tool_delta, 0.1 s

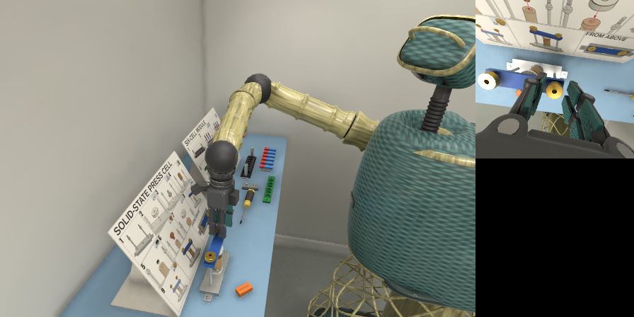R -31 595 690, 0 100 0, 33 0 95, 41. Base. Camera 737, 2 47 88, 100 -3 0

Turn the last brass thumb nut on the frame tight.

R499501481500501499500 B500500500
